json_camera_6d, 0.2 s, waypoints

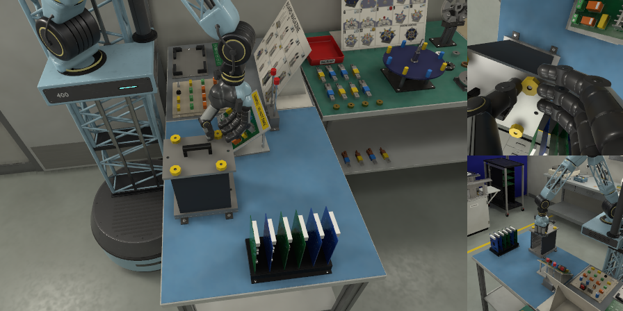R -24 -71 1004, -12 71 70, 92 -19 35, 21, tips 0 -46 177, 30 -2 168, 0 -2 167, -30 -2 169. Base. Camera 928, -4 -66 -75
{"arm": {"position": [-0.024, -0.071, 1.004], "rotation": [-0.376, -0.681, 0.629, 0.919, -0.187, 0.347], "gripper": 0.021, "thumb": [0.000, -0.046, 0.177], "index": [0.030, -0.002, 0.168], "middle": [0.000, -0.002, 0.167], "ring": [-0.030, -0.002, 0.169]}, "base": [0.000, 0.000, 0.000]}

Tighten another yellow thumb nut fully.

{"arm": {"position": [-0.022, -0.069, 1.003], "rotation": [-0.225, -0.722, 0.654, 0.967, -0.083, 0.241], "gripper": 0.006, "thumb": [0.000, -0.027, 0.174], "index": [0.030, -0.002, 0.168], "middle": [0.000, -0.017, 0.158], "ring": [-0.030, -0.002, 0.169]}, "base": [0.000, 0.000, 0.000]}
